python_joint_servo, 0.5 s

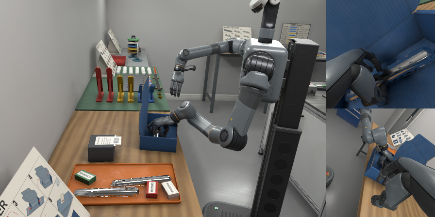R joints 38 82 -47 113 125 -58 -69, 471 -214 153, 0 14 -99, -3 99 14, 35, tips 17 21 124, 26 72 125, 6 72 124, -15 72 121. L joints 8 24 -54 100 -30 -74 84, 514 94 9, 24 7 -97, -92 -31 -25, 18, tips 17 -22 108, 26 -68 109, 6 -45 63, -14 -43 56. Torso joints 703. Base. Camera 173 1364 693, 22 -90 -37, -97 -26 5
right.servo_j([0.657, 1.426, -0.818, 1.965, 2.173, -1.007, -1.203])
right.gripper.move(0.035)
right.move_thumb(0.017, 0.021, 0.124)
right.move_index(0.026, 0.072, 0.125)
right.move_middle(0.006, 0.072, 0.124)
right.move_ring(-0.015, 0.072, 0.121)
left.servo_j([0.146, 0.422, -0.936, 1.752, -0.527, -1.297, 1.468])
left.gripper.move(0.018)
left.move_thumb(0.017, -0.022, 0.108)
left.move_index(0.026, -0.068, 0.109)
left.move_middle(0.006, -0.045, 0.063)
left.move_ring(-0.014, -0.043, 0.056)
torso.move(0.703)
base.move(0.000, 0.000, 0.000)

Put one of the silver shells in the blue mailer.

right.servo_j([0.657, 1.426, -0.818, 1.964, 2.174, -1.008, -1.203])
left.servo_j([0.146, 0.422, -0.937, 1.750, -0.528, -1.296, 1.470])
left.gripper.move(0.019)
left.move_thumb(0.017, -0.021, 0.108)
left.move_index(0.026, -0.070, 0.109)
left.move_ring(-0.013, -0.043, 0.056)
base.move(0.000, 0.000, -0.001)
